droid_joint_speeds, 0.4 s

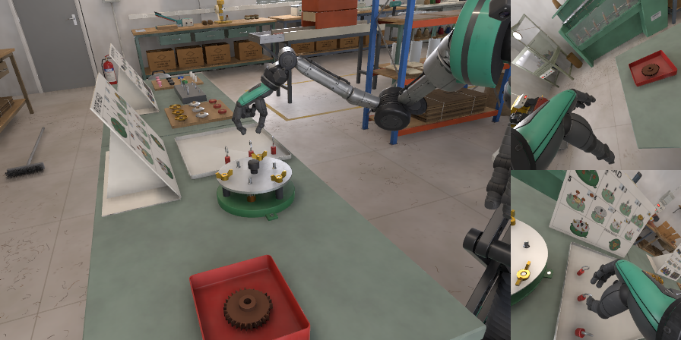R joints -9 38 61 101 38 -84 3, 300 -688 102, 2 -1 -100, 73 -69 2, 26, tips 15 29 124, 23 70 125, 6 70 125, -10 40 66, -21 40 59. L joints 105 29 -78 115 65 -97 82, 460 1 264, 0 0 -100, -100 0 0, 96, tips 15 12 123, 21 -106 124, 4 -106 125, -13 -107 122, -28 -104 102. Torso joints 235. Camera 891 87 468, -54 -71 -46, -77 63 -6

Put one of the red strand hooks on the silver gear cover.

[0.01, -0.01, -0.01, -0.09, 0.00, 0.07, -0.05, 0.71, -0.001, -0.010, 0.002, 0.000, 0.000, 0.000, 0.000, 0.000, 0.000, -0.002, -0.002, 0.001, 0.002, -0.003, 0.000, 0.00, 0.00, 0.00, 0.00, 0.00, 0.00, 0.00, 0.00, 0.000, 0.000, 0.000, 0.000, 0.000, 0.000, 0.000, 0.000, 0.000, 0.000, 0.000, 0.000, 0.000, 0.000, 0.000, 0.000]
